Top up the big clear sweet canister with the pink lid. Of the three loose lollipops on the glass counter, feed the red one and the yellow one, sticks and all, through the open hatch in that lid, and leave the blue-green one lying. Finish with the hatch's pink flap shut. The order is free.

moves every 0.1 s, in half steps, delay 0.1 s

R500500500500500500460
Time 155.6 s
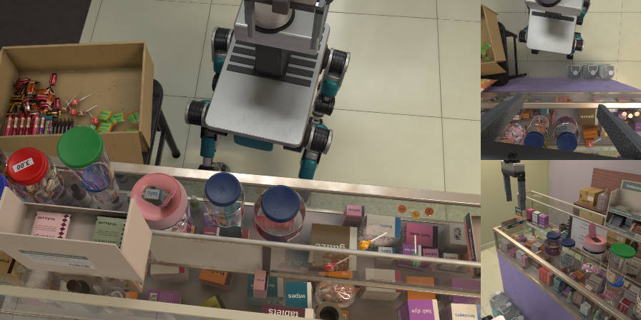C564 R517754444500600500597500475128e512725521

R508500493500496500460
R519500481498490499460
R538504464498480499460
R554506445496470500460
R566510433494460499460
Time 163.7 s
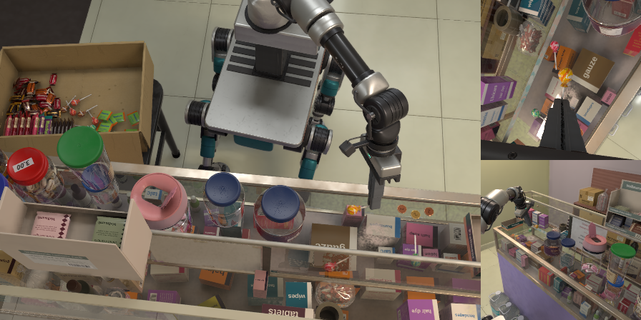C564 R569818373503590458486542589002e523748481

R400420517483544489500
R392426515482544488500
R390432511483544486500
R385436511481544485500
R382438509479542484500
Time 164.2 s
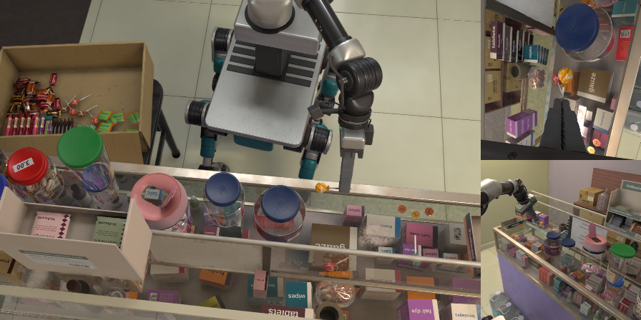C564 R548803376496584447517553583002e517736496

R380442508479542484500
R377444509477540483500
R375448508478540481500
R375452508476538480500
R375454505476538478500
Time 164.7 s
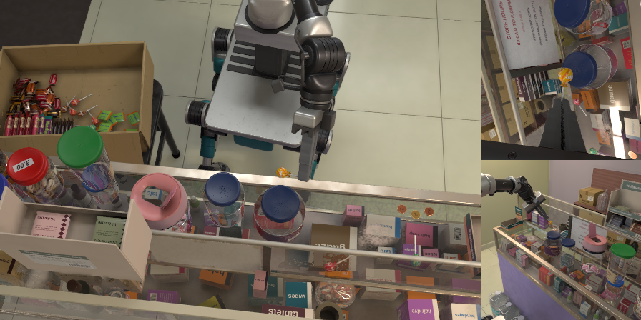C564 R524791378489576436546561565002e512729510

R375456505476538478500
R375458505474538477500
R375460505474536477500
R377464504474534477500
R376466503473534474500
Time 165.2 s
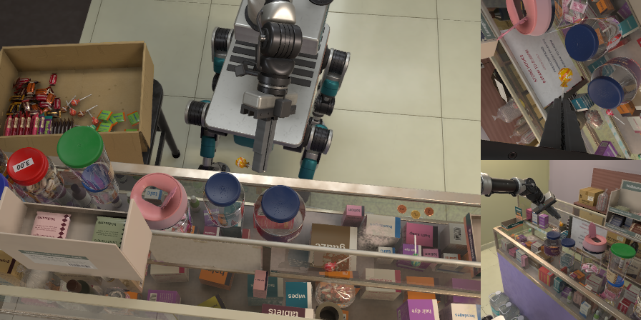C564 R499783379482567428570560539002e509726518

R378470503473532474500
R379472501471532473500
R383474498471530473500
R384478496470530472500
R388484492470528472500
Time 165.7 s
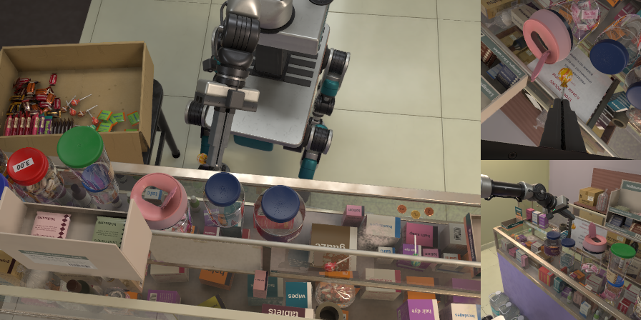C564 R475777379477556420586551511002e506725521

R392488490470526472500
R398494483469526470500
R403498477469524470500
R411506470469522470500
R421512464469522470500
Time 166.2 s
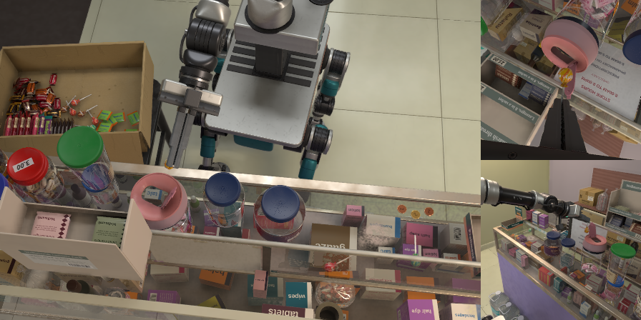C564 R454775376472543414594531485002e499727518

R437520461470518472500
R454524459475516475500
R467522464480512482500
R482518470485508485500
R492512482
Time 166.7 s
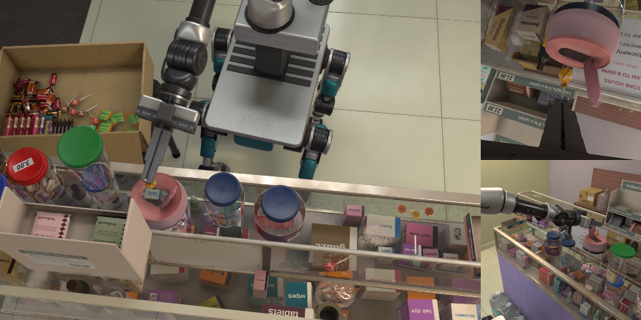C564 R443779368469533411595510471002e492731511

hold
hold
hold
R502512501
R501526503
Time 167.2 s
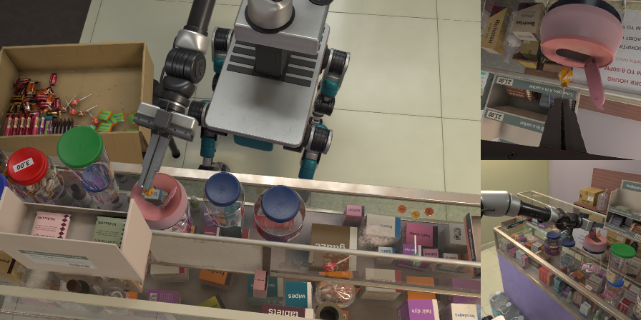C564 R442780367469531410595507469002e491732510

R502546505
R502560508
R502564508
R501558507
R500544504
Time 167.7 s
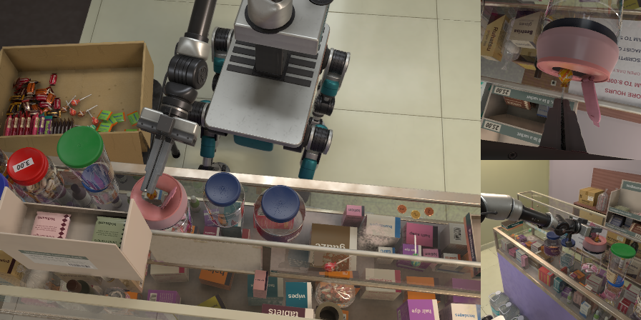C564 R442790368469531410595507469002e489733508

R500532504
R501520503
hold
hold
hold
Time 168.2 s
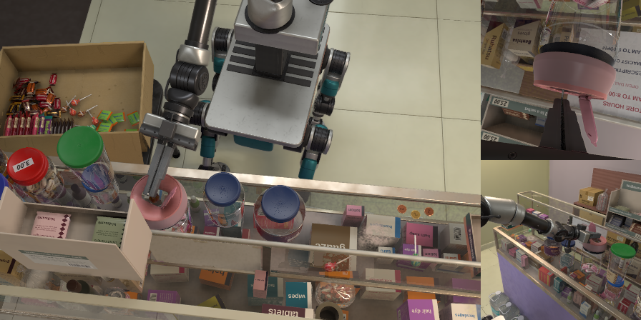C564 R442795368469531410595507469002e488734507

hold
R500500500500500500512
hold
hold
hold
hold
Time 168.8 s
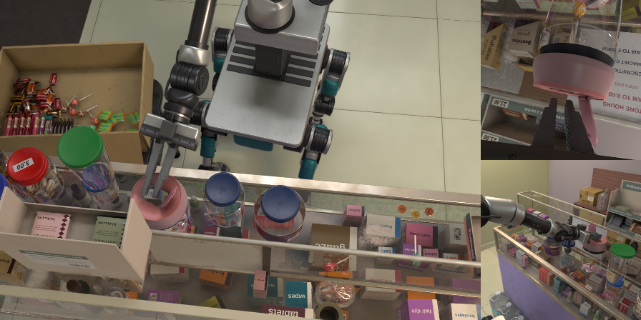C564 R442795368469531410595507469014e488734507

hold
hold
hold
R504492514504498505500
R508484527509494509500
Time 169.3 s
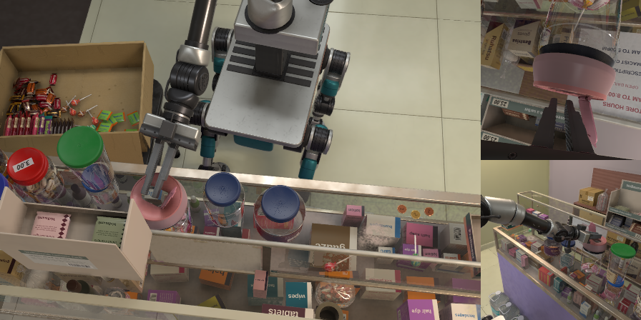C564 R442795368469531410595507469014e488734508

R519474544516490517500
R531468553522486523500
R546470554528482529500
R558472547531478530500
R570482535531476530500
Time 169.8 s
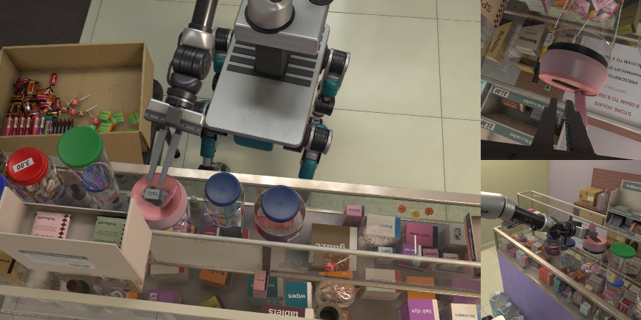C564 R448790377471538412595523479014e495728518

R578488524531474530500
R585496514530474532500
R592500506530472532500
R596506499529470531500
R599510494530470530500
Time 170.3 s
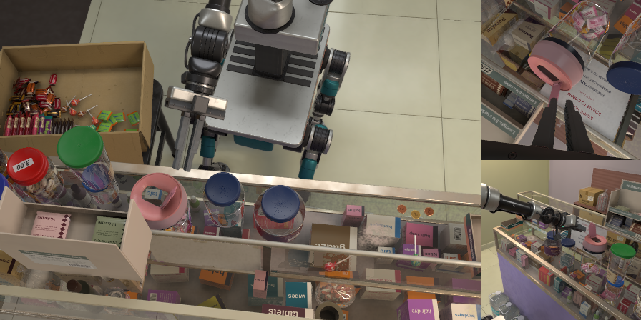C564 R464788381477551417589546504014e502725522

R601514489528468529500
R606516484528468529500
R607522483526466528500
R609524479526466528500
R612526478524464527500
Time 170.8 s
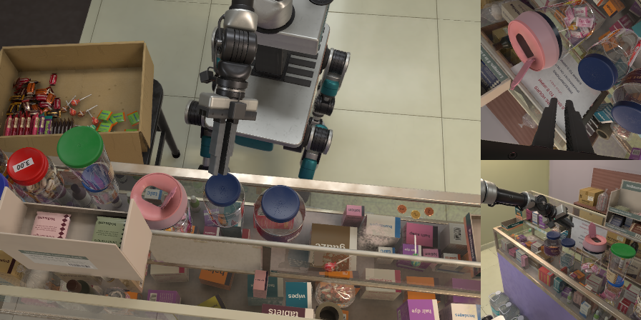C564 R485792379484563424574559533014e504726518

R612528478525462525500
R610530477523462524500
R610532477523460524500
R611534476522460523500
R609536475520460522500
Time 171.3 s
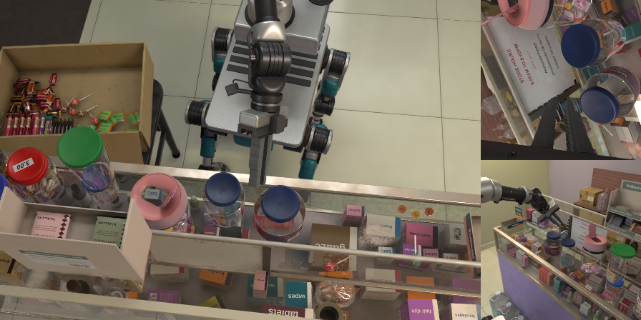C564 R507797374491573432550562560014e505730508

R609540475521458520500
R606544476519458519500
R605548475519456519500
R601550473517456518500
R599556472517454516500
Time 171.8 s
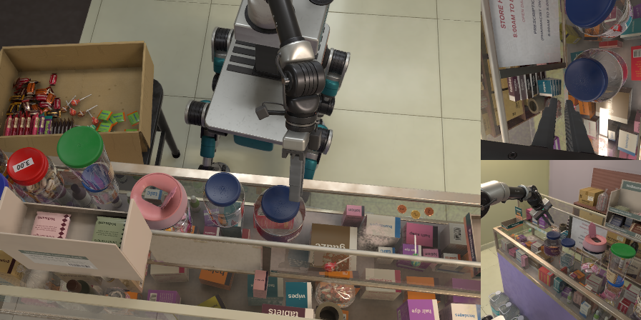C564 R529806369498581441521558579014e507738493

R596562470515454515500
R590570467515454515500
R585576464513452514500
R580586461514452512500
R570596458512454511500
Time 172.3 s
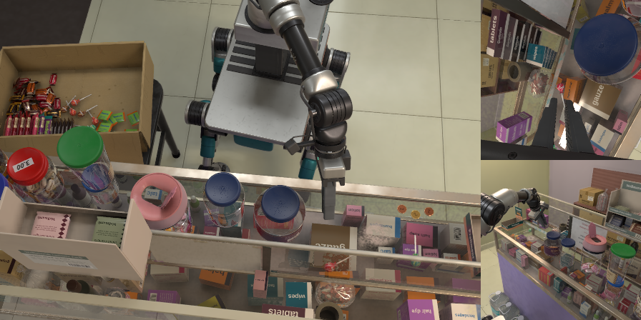C564 R548819363506587451488549586014e511752477

R557598458511458508500
R543594462508462507500
R526576469504472505500
R517558477503480504500
R509534484
